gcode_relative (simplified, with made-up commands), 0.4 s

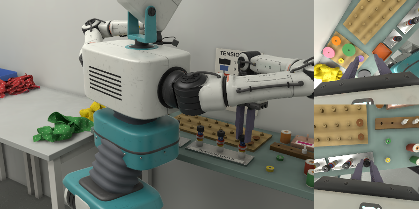R 339 -202 81, 0 0 -100, -1 -100 0, 25. L 299 215 152, 0 -1 -100, -46 -89 1, 60. Base. Camera -616 -873 585, 62 72 -33, 76 -65 0

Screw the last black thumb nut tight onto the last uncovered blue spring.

T1 G91 G1 X-0.7 Y0.1 Z-0.2 A0.0 B-0.1 C-51.3 S13.9
